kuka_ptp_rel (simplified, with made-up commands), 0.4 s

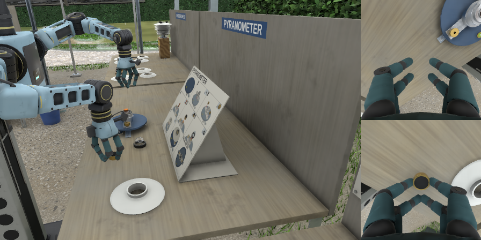R joints 80 88 -95 133 -101 79 -75, 335 -312 57, 0 0 -100, 53 -85 0, 25, tips 18 -20 130, 19 22 131, -19 5 125, -19 -5 125. L joints 117 47 -119 106 -75 77 -87, 463 199 150, 0 0 -100, -76 -65 0, 30, tips 19 24 131, 19 -23 131, -19 -23 131, -19 23 131. Torso joints 722. Base. Camera 369 -1072 498, 25 88 -41, 96 -28 -3

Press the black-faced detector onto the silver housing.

R: PTP_REL {A1 8.99, A2 -17.70, A3 -0.63, A4 -1.56, A5 6.51, A6 5.19, A7 15.59}
R: GRIP(10.4)
L: GRIP(30.6)
